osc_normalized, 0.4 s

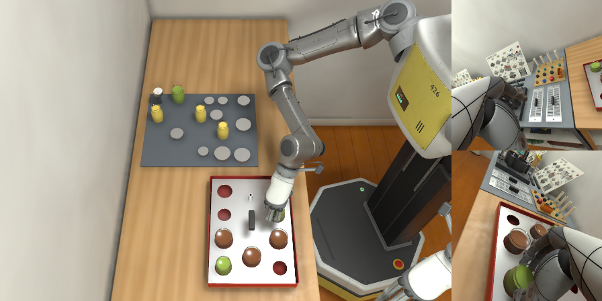R 514 83 66, 0 0 -100, 68 74 0, 36, tips 14 23 134, 26 75 136, 6 76 135, -11 47 60. L 384 449 362, 0 0 -100, -95 -30 0, 104, tips 9 10 133, 25 -112 135, 6 -113 135, -11 -113 131. Base. Camera 809 595 1268, -13 -54 -83, -97 24 0

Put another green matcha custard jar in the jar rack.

[-0.003, -0.003, 0.006, 0.000, 0.000, 0.000, 0.21, -0.002, -0.160, 0.038, 0.011, 0.088, 0.016, -0.002, 0.082, 0.017, 0.000, 0.000, 0.000, 0.000, 0.000, 0.000, 0.000, 0.000, 0.000, -1.00, 0.000, 0.000, 0.000, 0.000, 0.000, 0.000, 0.000, 0.000, 0.000, 0.000, 0.000, 0.000, 0.000, 0.000, 0.000]
